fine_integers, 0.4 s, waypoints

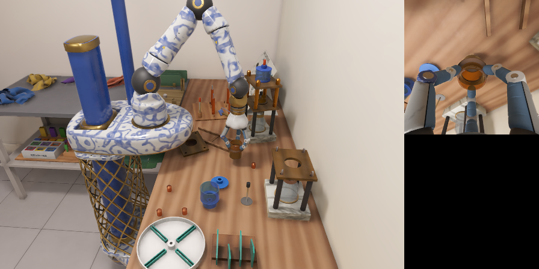R 418 -13 105, 1 -1 -100, 95 30 1, 48, tips 0 -31 147, 28 17 146, -28 16 146. Base. Camera 368 -997 762, -8 84 -53, 100 9 -1
41843,-1347,10482,18482,25247,-37,4783,0,-3106,14651,2807,1661,14601,-2775,1609,14616,0,0,0

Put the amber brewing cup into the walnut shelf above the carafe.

46924,-7372,24698,16333,26721,-153,3313,0,-2036,14341,1527,914,14176,-1485,815,14120,-12,-9,-1
